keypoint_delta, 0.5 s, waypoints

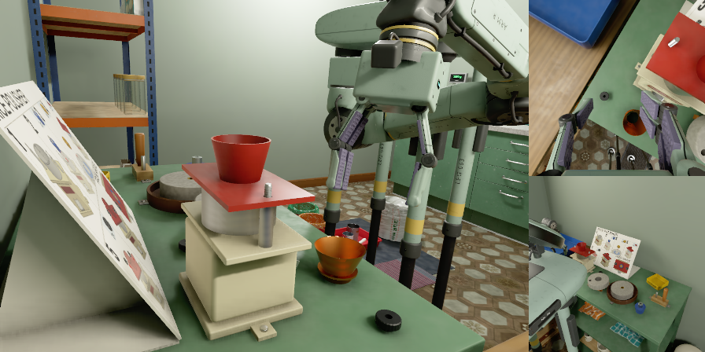R 133 111 396, -17 96 -22, -84 -2 54, 75. Base. Camera 1135, 1 26 97, 100 -5 0

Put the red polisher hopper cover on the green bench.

R434457577460464431449465454 B500500500
